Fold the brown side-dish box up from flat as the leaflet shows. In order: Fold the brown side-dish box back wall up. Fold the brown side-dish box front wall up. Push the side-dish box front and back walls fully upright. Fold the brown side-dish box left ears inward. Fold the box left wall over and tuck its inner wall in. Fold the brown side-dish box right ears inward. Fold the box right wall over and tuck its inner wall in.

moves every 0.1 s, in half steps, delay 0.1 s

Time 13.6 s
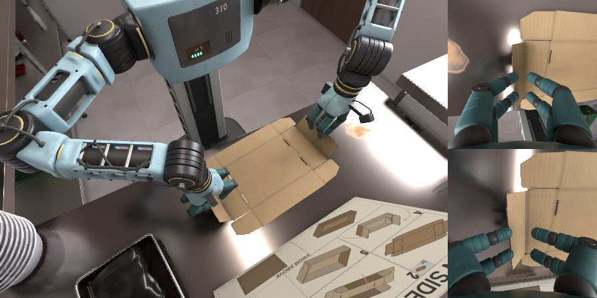C559 R478640300511599507584487552024t519479610i519519609m481519609r481479610e397581308 L553634346483598489416480449014t519514631i519484632m481485631r481514631e582548418

Rr500501500 Li500503500
Rt500502500 Li500506499m500504499
Rr500502500 Li500508498m500507498
Li500510498m500509498
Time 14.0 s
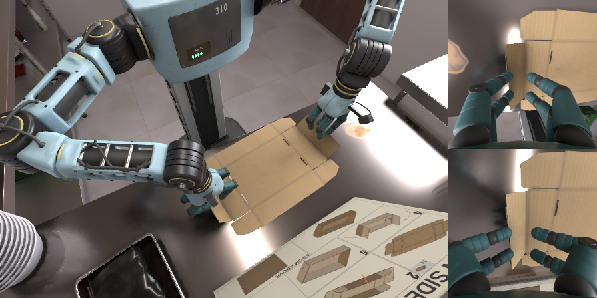C559 R478640300511599507585487552024t519479610i519519609m481519609r481479610e397581308 L553635346483598490416480449020t519514631i519478634m481478634r481514631e582548417

R501502501501492499500t500503499 L497498500500500500500t500511499i500500497m500498497r500511500
R499490499501478499500 L497488500503500494500t500522500i500485497m500484497r500523500
R503482489504464499500r500502499 L500472503507500490500t500533500i500468496m500467496r500533500
R512474476504454499500 L507454510508500486500t500537500i500457497m500460498r500538500e493486504
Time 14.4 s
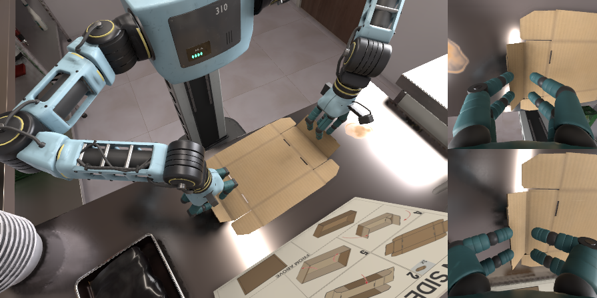C559 R478640300511599508583486555022t519481609i519519609m481519609r481480610e397581308 L553635346484598490416481449030t519523631i519477632m481477632r481522631e582547417

R525474466504448499500t500499500r500500499e544488484 L512444520510500484500t500530500i500467500m500468500r500533500e497488514
R537480458504446499500 L518442528510500484500i500479500m500480500r500523499
R547488454504446499500 L520448528510500484500t500510499
R550494454504448499500 L519456527511500483500e493484513
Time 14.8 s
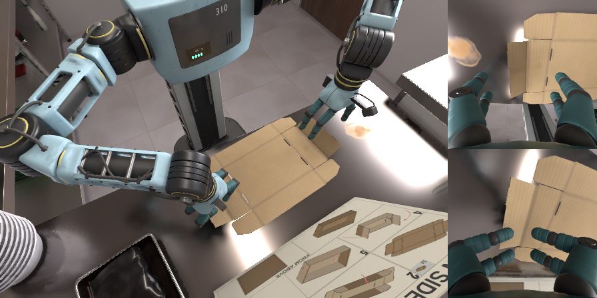C559 R481637296509599513566484573022t519481609i519519609m481519609r481481609e402580306 L554628348491599495415490448109t519562632i519437631m481437631r481561632e581545419

R546498461503454497500 L513468521510498484500e496490504
L506480514r500501500
R517500488499484499500
hold
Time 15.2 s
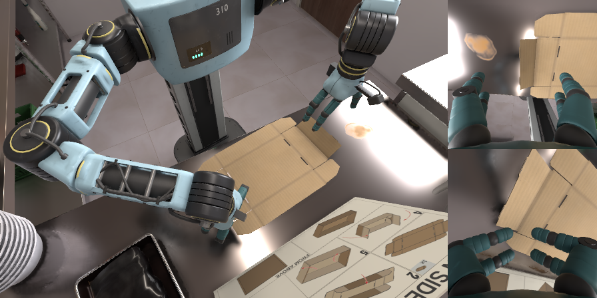C559 R488636289506598518546481587022t519481609i519519609m481519609r481481609e412580304 L557622351499600499415499448112t519566631i519433631m481434631r481566631e580543421

hold
hold
hold
hold
hold
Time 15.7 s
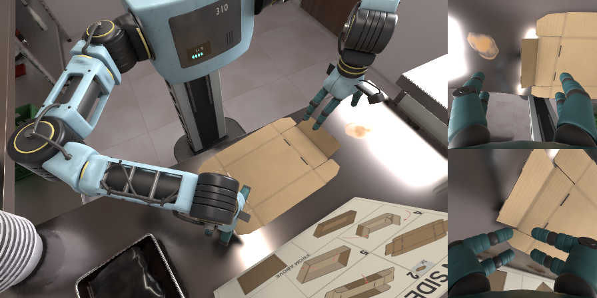C559 R489636289506598517543482588022t519481609i519519609m481519609r481481609e413580303 L557621351500600500415500447112t519566631i519433631m481434631r481566631e580543421

R497500500
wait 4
L501498501
L506498506
L514496514503496500500e499496510
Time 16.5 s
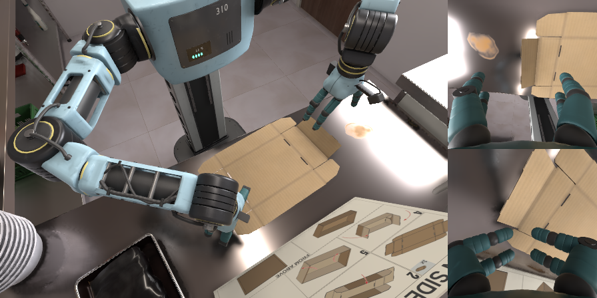C559 R489636288506598517543482588022t519481609i519519609m481519609r481481609e413580304 L557621351500600500415500447112t519566631i519433631m481434631r481566631e580543421

L523492525504492501500e498492520
L536488537507486501500e496486533
L548486549506478503500e497484547
L560484555501470504500e497486564
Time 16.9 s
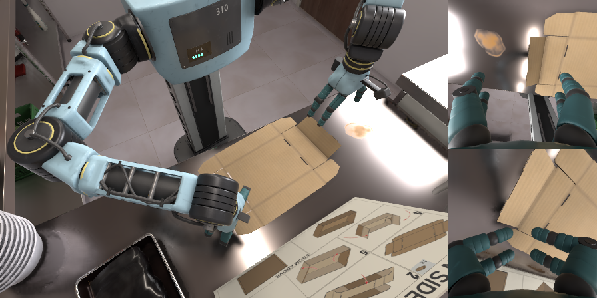C559 R489636288506598517543482588022t519481609i519519609m481519609r481481609e413580304 L561620355499600502417501444112t519566631i519433631m481434631r481566631e580542424

L572486558493462507500e500494583
L582494554482452510500e505510599
L587506542468442513500e511532616
L585520527454436519500e515558623
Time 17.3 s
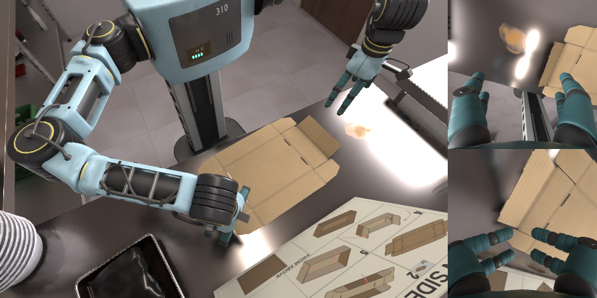C559 R489636288506598517543482588022t519481609i519519609m481519609r481481609e413580304 L572618363495600497431494428112t519566631i519433631m481434631r481566631e580541436

L574530510442432525500e517586624
L551538493438434532500e516610616
L521538478440442539500e516634599
L488534463446456545500e515644568
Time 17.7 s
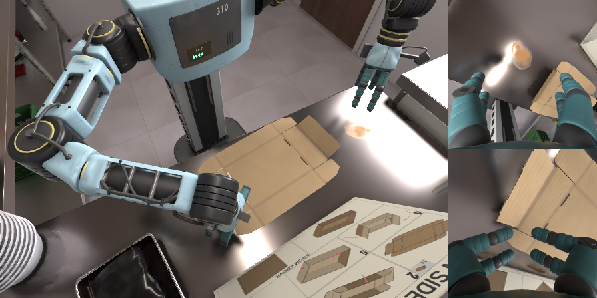C559 R489636289506598517543482588022t519481609i519519609m481519609r481481609e413580304 L583623364488593466462464415112t519566631i519433631m481434631r481566631e582552456

L458524451454472545500e515646539
L428516442465490545500
L404504435475506540500e521632476
L386496434485520536500e523614447
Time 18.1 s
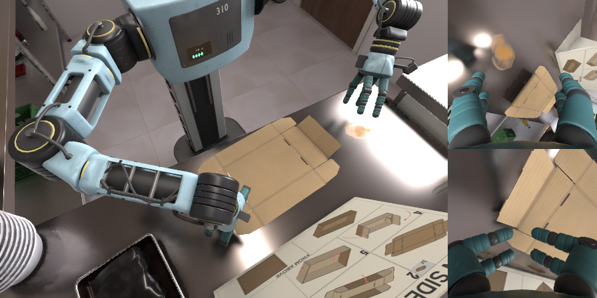C559 R489636289506598517543482588022t519481609i519519609m481519609r481481609e413580304 L578626357475578442487438423112t519566631i519433631m481434631r481566631e585573465

L373486436493532527500e525592422
L363480440499544518500e526568400
L358474449503552508500e526542386
L358474460506556497500e523516378
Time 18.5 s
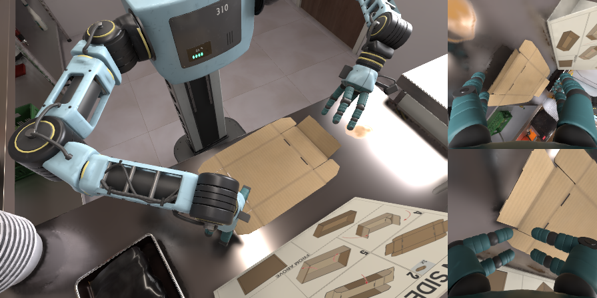C559 R489636289506598517543482588022t519481609i519519609m481519609r481481609e413580304 L559625347455570445485433427112t519566631i519433631m481434631r481566631e588589455

L365476473510558487500e519492371
L378480485514556477500e513468371
L395486496516554466500e508444377
L417492506518550459500e498430381
